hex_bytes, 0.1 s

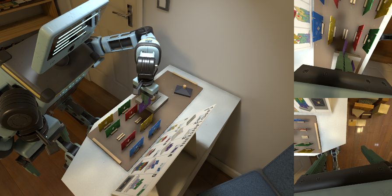R -273 525 264, 0 100 0, -43 0 -90, 110. L 7 650 605, 0 100 -1, -77 1 64, 1. Base. Camera 757, 2 72 69, 100 -3 0

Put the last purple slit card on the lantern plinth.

8008008008008008000006D8804822800800800FFF800800800
